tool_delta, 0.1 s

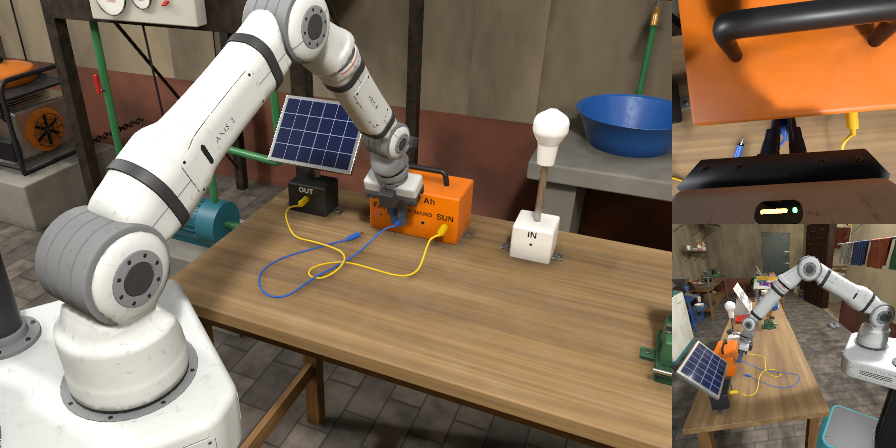R 119 626 1171, 16 94 31, 89 0 -45, 11. Base. Camera 675, -1 48 88, 100 2 0

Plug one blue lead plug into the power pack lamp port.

R499500500500500500516 B500500500
